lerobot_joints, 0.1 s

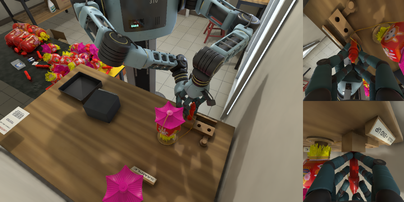R joints 85 -11 -121 91 25 -91 34, 488 95 874, 89 -3 -45, 4 100 0, 1, tips 19 -8 130, 19 9 130, -19 15 131, -19 -14 130. L joints 79 28 -78 88 -93 99 -23, 479 93 930, -12 -2 -99, 13 -99 0, 21, tips 19 18 131, 19 -19 132, -19 -11 131, -19 10 131. Torso joints 672. Base. Camera 849 -162 1465, -61 15 -78, 26 97 -1
{"right_j1.pos": 85.4, "right_j2.pos": -11.2, "right_j3.pos": -120.7, "right_j4.pos": 91.5, "right_j5.pos": 25.3, "right_j6.pos": -91.0, "right_j7.pos": 33.8, "right_grip.pos": 1, "right_thumb_x.pos": 18.7, "right_thumb_y.pos": -8.2, "right_thumb_z.pos": 130.4, "right_index_x.pos": 18.6, "right_index_y.pos": 9.4, "right_index_z.pos": 130.3, "right_middle_x.pos": -18.6, "right_middle_y.pos": 15.3, "right_middle_z.pos": 130.6, "right_ring_x.pos": -18.6, "right_ring_y.pos": -13.9, "right_ring_z.pos": 129.7, "left_j1.pos": 79.4, "left_j2.pos": 28.1, "left_j3.pos": -77.9, "left_j4.pos": 88.4, "left_j5.pos": -93.3, "left_j6.pos": 99.1, "left_j7.pos": -23.0, "left_grip.pos": 19, "left_thumb_x.pos": 18.5, "left_thumb_y.pos": 18.2, "left_thumb_z.pos": 131.1, "left_index_x.pos": 18.6, "left_index_y.pos": -18.7, "left_index_z.pos": 131.5, "left_middle_x.pos": -18.6, "left_middle_y.pos": -10.5, "left_middle_z.pos": 131.3, "left_ring_x.pos": -18.6, "left_ring_y.pos": 10.4, "left_ring_z.pos": 131.0, "t1.pos": 672.2, "forward.pos": 0.0, "left.pos": 0.0, "turn_left.pos": 0.0}

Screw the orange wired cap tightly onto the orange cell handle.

{"right_j1.pos": 85.3, "right_j2.pos": -11.2, "right_j3.pos": -120.9, "right_j4.pos": 91.2, "right_j5.pos": 24.8, "right_j6.pos": -90.8, "right_j7.pos": 34.2, "right_grip.pos": 0, "right_thumb_x.pos": 18.6, "right_thumb_y.pos": 24.6, "right_thumb_z.pos": 105.7, "right_index_x.pos": 18.6, "right_index_y.pos": -33.8, "right_index_z.pos": 90.2, "right_middle_x.pos": -18.6, "right_middle_y.pos": -29.8, "right_middle_z.pos": 92.5, "right_ring_x.pos": -18.6, "right_ring_y.pos": 28.8, "right_ring_z.pos": 93.9, "left_j1.pos": 80.9, "left_j2.pos": 27.4, "left_j3.pos": -80.0, "left_j4.pos": 87.6, "left_j5.pos": -94.3, "left_j6.pos": 100.9, "left_j7.pos": -55.9, "left_grip.pos": 17, "left_thumb_x.pos": 18.5, "left_thumb_y.pos": 17.6, "left_thumb_z.pos": 130.6, "left_index_x.pos": 18.6, "left_index_y.pos": -17.9, "left_index_z.pos": 131.3, "left_middle_x.pos": -18.6, "left_middle_y.pos": -4.5, "left_middle_z.pos": 131.3, "left_ring_x.pos": -18.6, "left_ring_y.pos": 5.4, "left_ring_z.pos": 131.0, "t1.pos": 672.1, "forward.pos": 0.0, "left.pos": 0.2, "turn_left.pos": 0.0}
